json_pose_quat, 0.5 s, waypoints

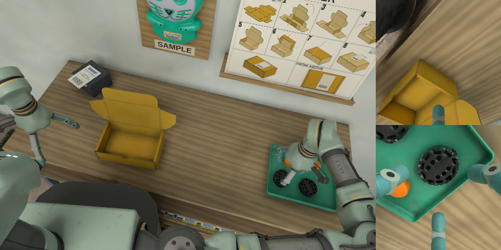R 357 -567 84, 0 0 -100, -3 100 0, 72, tips 0 -44 146, 38 22 147, -38 22 146. L 368 212 176, 0 0 -100, 44 90 0, 142, tips 0 82 147, 70 -41 147, -71 -41 147. Base. Camera -11 -214 884, 54 0 -84, 6 -100 4
{"right": {"position": [0.357, -0.567, 0.084], "rotation": [0.001, 0.015, -1.000, -0.001], "gripper": 0.072, "thumb": [0.000, -0.044, 0.146], "index": [0.038, 0.022, 0.147], "middle": [-0.038, 0.022, 0.146]}, "left": {"position": [0.368, 0.212, 0.176], "rotation": [0.002, 0.227, 0.974, -0.001], "gripper": 0.142, "thumb": [0.000, 0.082, 0.147], "index": [0.070, -0.041, 0.147], "middle": [-0.071, -0.041, 0.147]}, "base": [0.000, 0.000, 0.000]}

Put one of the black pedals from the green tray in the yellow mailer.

{"right": {"position": [0.355, -0.570, 0.022], "thumb": [0.000, -0.044, 0.147], "index": [0.038, 0.022, 0.146], "middle": [-0.038, 0.022, 0.147]}, "left": {"position": [0.369, 0.212, 0.176], "thumb": [0.000, 0.082, 0.146], "index": [0.071, -0.041, 0.147]}}
